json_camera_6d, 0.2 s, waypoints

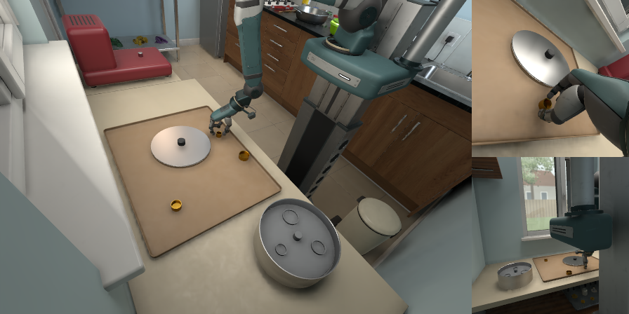R -72 -104 928, -14 69 71, -98 -1 -17, 17, tips 15 24 124, 15 70 125, 6 43 74. Base. Camera 626, 14 -69 -71
{"arm": {"position": [-0.072, -0.104, 0.928], "rotation": [0.110, 0.726, -0.679, -0.985, -0.014, -0.175], "gripper": 0.017, "thumb": [0.015, 0.024, 0.124], "index": [0.015, 0.070, 0.125], "middle": [0.006, 0.043, 0.074]}, "base": [0.000, 0.000, 0.000]}

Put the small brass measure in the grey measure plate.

{"arm": {"position": [-0.072, -0.104, 0.928], "rotation": [0.111, 0.725, -0.680, -0.984, -0.013, -0.175], "gripper": 0.012, "thumb": [0.015, 0.028, 0.124], "index": [0.015, 0.065, 0.125], "middle": [0.006, 0.043, 0.074]}, "base": [0.000, 0.000, 0.000]}
